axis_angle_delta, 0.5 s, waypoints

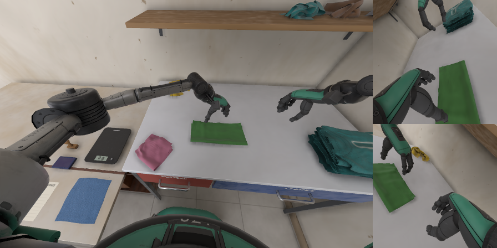R 501 -355 996, 1 1 -100, 90 43 1, 40, tips 15 20 124, 21 74 125, 4 74 125, -13 75 122, -27 77 109. L 524 -89 927, 0 -1 -100, -47 88 -1, 90, tips 15 6 125, 21 -99 126, 4 -99 125, -12 -99 122, -27 -98 106. Base. Head 6 46. Camera 110 8 1352, 64 7 -76, 10 -99 -1

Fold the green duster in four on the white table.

right position: 0.0 0.0 0.0; gripper: 4.0; thumb: 0.0 0.0 0.0; index: 0.0 0.0 0.0; middle: 0.0 0.0 0.0; little: 0.0 0.0 0.0
left position: -2.0 -2.1 -6.4; rotation: -0.02 0.00 -1.00 26.7; thumb: 0.0 0.0 0.0; index: 0.0 0.0 0.0; middle: 0.0 0.0 0.0; ring: 0.0 0.0 0.0; little: -0.1 -0.1 -0.1
base: 0.0 0.0 0.0
